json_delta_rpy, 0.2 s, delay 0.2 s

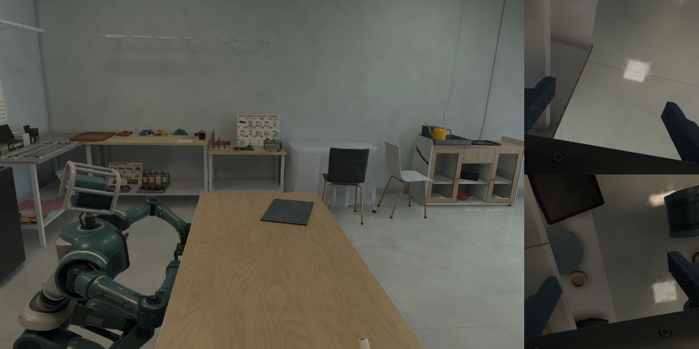R 365 -137 617, -2 -15 -99, -100 7 1, 110. L 400 300 621, 2 15 -99, -100 9 -1, 110. Base. Camera 468 -1504 1577, 16 95 -25, 99 -16 2

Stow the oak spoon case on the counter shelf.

{"right": {"position": {"x": 4.7, "y": 7.3, "z": 7.4}, "rotation": {"roll": -2.7, "pitch": -0.7, "yaw": 15.7}}, "left": {"position": {"x": -1.6, "y": 0.2, "z": 0.0}}}
